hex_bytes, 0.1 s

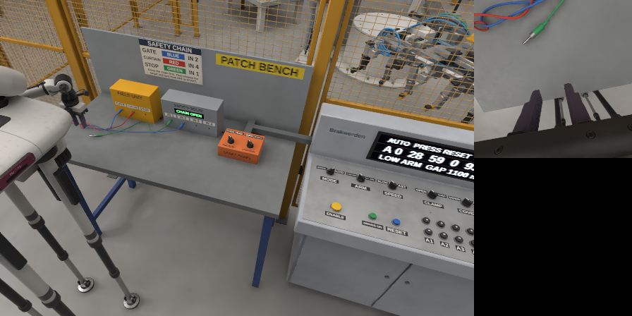R -733 932 1160, 0 100 0, 96 0 -28, 34. Base. Camera 1994, 3 70 71, 100 -4 0

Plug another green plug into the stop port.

828801818813812756B01800800800
